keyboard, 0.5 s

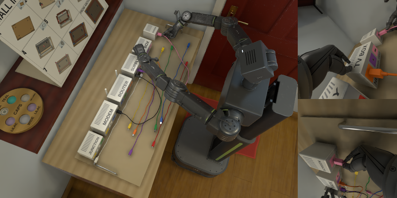R 136 1346 1098, -89 4 -45, 5 100 1, 0, tips 13 34 104, 15 48 106, 5 37 57, -8 34 51, -17 33 46. L -22 1302 934, -15 88 45, 27 47 -84, 0, tips 11 -31 103, 13 -51 106, 5 -36 62, -8 -34 56, -18 -33 50. Base. Camera 1397, 3 91 41, 100 -3 0

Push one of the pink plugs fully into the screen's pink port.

R> a7 r3 w2 middle -1 1 -3 ring 0 1 -4 little 0 1 -2 L> d1 f3 s1 z23
